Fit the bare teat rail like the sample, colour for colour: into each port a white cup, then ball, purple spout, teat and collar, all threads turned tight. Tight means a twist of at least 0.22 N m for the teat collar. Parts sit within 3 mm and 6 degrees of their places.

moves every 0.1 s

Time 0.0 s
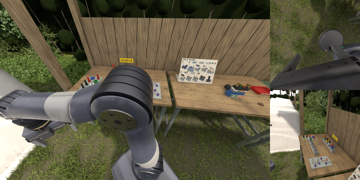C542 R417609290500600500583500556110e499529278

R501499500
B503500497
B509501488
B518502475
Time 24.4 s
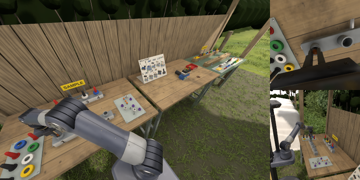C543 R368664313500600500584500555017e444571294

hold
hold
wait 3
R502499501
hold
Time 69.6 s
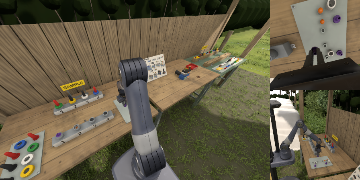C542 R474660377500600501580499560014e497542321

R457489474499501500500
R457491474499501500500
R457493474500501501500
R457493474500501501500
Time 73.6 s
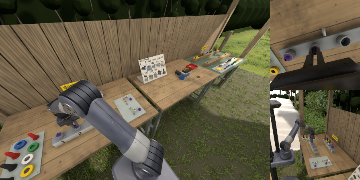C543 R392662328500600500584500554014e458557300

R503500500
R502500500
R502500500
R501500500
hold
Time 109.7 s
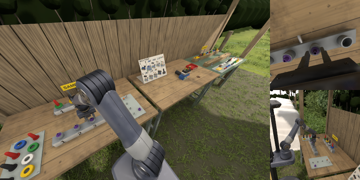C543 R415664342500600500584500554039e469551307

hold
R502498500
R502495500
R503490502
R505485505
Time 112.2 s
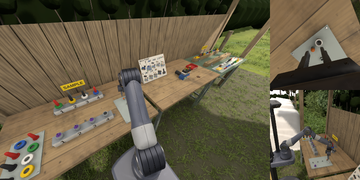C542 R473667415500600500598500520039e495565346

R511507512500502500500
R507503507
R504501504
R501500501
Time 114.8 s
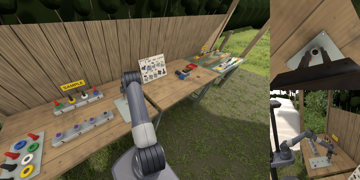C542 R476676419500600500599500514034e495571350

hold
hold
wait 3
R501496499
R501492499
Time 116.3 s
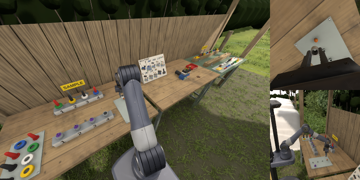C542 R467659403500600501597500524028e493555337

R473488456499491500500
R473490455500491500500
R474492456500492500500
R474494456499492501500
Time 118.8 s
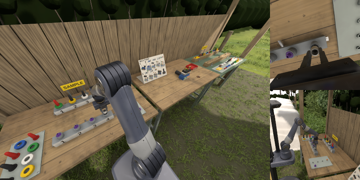C542 R438654357500600500584500555028e483541310

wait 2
R501502500
R501505500
R501506500
R501505500
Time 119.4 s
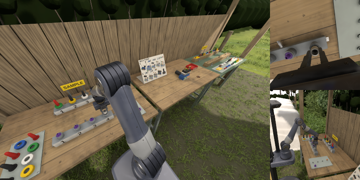C542 R438656357500600500584500555028e482541311

R501503500
R500502500
R500501499
R501500498
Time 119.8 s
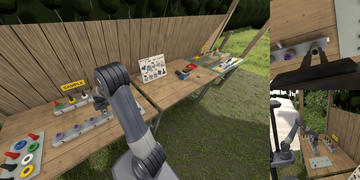C542 R438658357500600500584500555028e481542312

R502500499
R502500500
hold
R501501500
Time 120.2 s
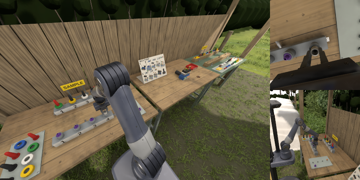C542 R438658357500600500584500555028e481542312

R500501500
R500501501
R500500500
R501500498
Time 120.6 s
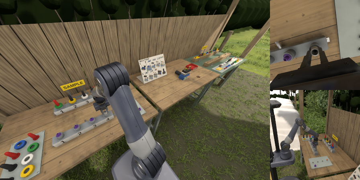C543 R438663357500600500584500555028e481547312

R502500498
R502500500
hold
R501501500
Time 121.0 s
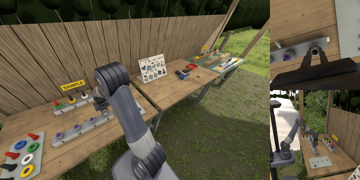C542 R438659357500600500584500555028e481542312

hold
hold
hold
R501501500
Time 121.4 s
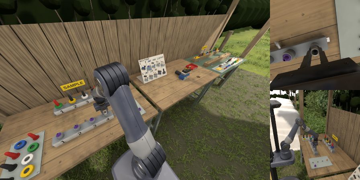C543 R438663357500600500584500555028e481547312

R501502500
R501502500
R501502500
hold
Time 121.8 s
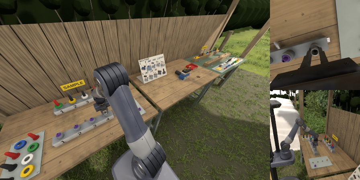C543 R438665357500600500584500555028e481547313

hold
hold
R501499500500500500510
R501499500500500500508
hold
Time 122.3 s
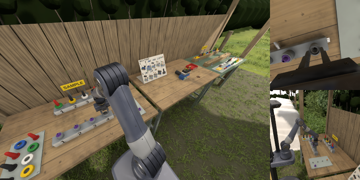C542 R438660357500600500584500555036e480543313

hold
R501498499
R501496500
R503495503
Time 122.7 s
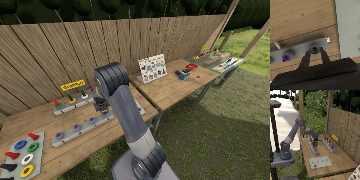C542 R438659357500600500584500555036e481543313

R505494508
R509493513
R512493519
R516495525
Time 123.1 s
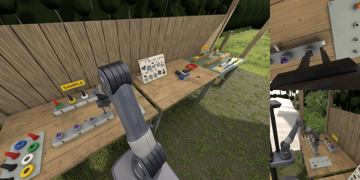C543 R442661364500600500584500555036e483547314

R520499531
R522502537
R524506540
R526509542
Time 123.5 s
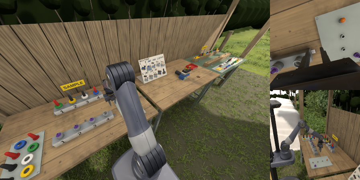C542 R452658381500600499584501555036e486546323

R526511542
R525512540501499500500
R524512539
R522511535
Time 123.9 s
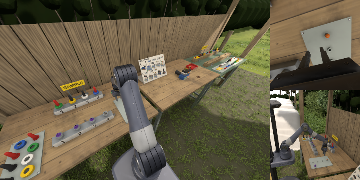C542 R462664399500600500583500555036e490554335

R519510531
R515507525
R513505520
R509503513
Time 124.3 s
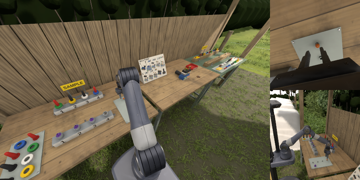C542 R468667410500600500583500556036e492561342

R506501509
R503500504
R501500501
hold
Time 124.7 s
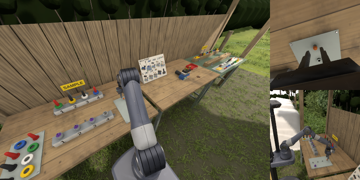C542 R469668412500600500583500555036e493563344

hold
hold
R501499499
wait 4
R500499499
hold
hold
hold
R501501499500500500493
R501503499
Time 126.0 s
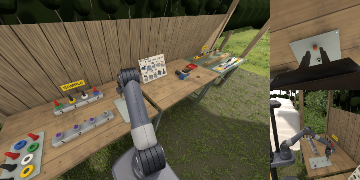C542 R469668411500600500583500555030e493563344

R501508500
R500512500
R500513500
R501512499
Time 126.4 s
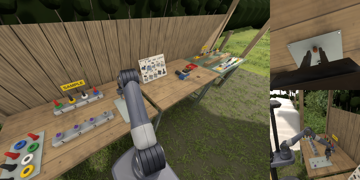C542 R469673412500600500583500555029e492566346

R501509499
R501506499
hold
hold
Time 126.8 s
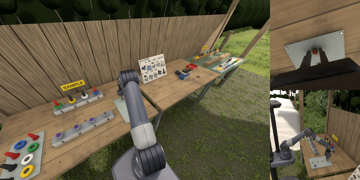C542 R469676412500600500583500555029e492567347

hold
R500499499500500500484
hold
hold
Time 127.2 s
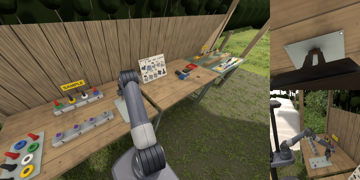C542 R469676412500600500583500555017e492567347

hold
R500499499500500500493
hold
R501499499500500500504
hold
R501498500
R500495500
R499490496
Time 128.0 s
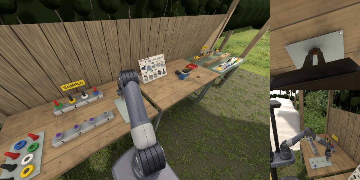C542 R469675412500600500583500555017e492567347

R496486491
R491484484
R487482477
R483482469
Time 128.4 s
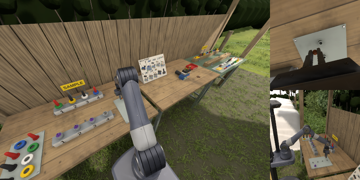C542 R465667404500600500583500555017e491560341

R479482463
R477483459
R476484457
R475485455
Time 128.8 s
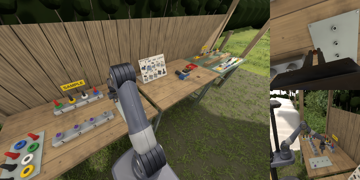C542 R454660386500600501583500555017e487550329

R474487455
R474489456
R476492458499501500500
R480495463
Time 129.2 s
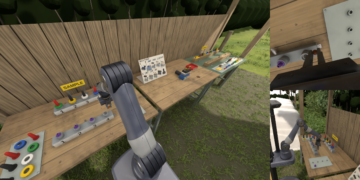C542 R443656367501600500584500555017e484544317

R483498469
R487502476500500501500
R491506484
R495508491
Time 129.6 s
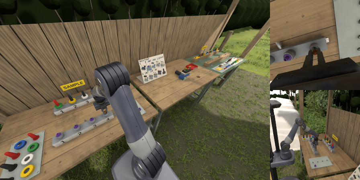C543 R438662357500600500584500555017e482547312

R499508496
R501505499
hold
hold
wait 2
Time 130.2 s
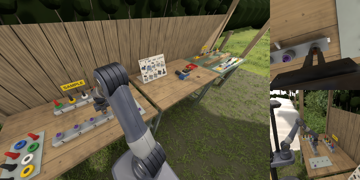C542 R438660357500600500584500555017e480543313

R501499500500500500510
hold
hold
hold
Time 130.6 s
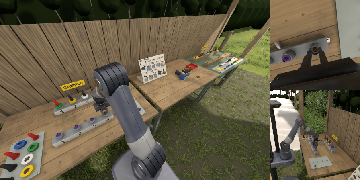C542 R438660357500600500584500555027e480543313

hold
R501497500
R503495500
R508493502
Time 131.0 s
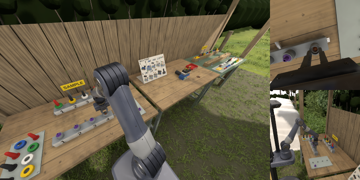C543 R438663357500600500584500555027e481547312

R513493503
R520492505
R526492508
R534495510
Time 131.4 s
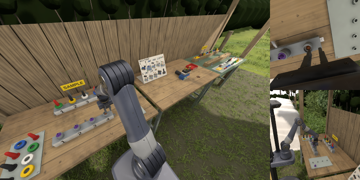C543 R446660360500600500584500555027e486544312

R541499512
R547503513
R549506514
R549509514
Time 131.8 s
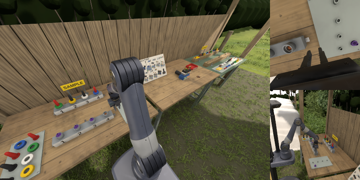C542 R465657366499600500584501555027e495538314

R549511513500499499500
R549513514
R548514514
R547514514
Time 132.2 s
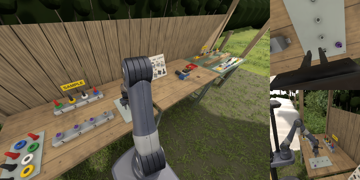C542 R486663372500600500583500555027e503540320

R545513513
R539511511
R533510509
R527507508501499500500
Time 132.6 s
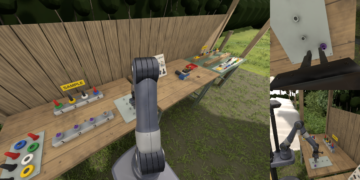C542 R503668377500600500583500555027e510542326

R521505506
R514502503
R508500502
R504500501
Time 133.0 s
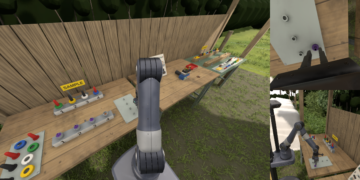C542 R510669379500600500583500556027e513544328

hold
hold
hold
hold
R500503499
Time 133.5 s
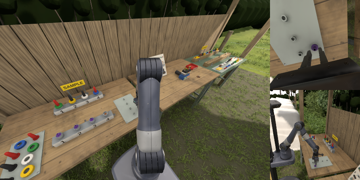C542 R511670380500600500583500556027e513544328

R500506499
R500510500
R500513500
R500512500
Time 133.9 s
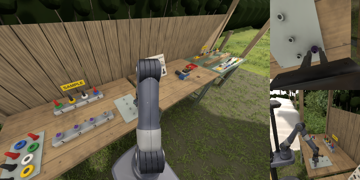C542 R510675380500600500583500556027e513546331

R500508499
R500503499
hold
hold
R500500500500500500482
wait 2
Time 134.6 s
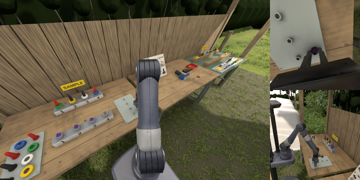C542 R510676380500600500583500556027e513547332

hold
hold
hold
hold
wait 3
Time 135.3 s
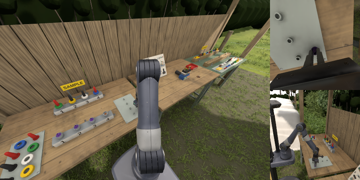C542 R510676380500600500583500556014e513547332

R500497499
R500495499
R498492498
R493488497
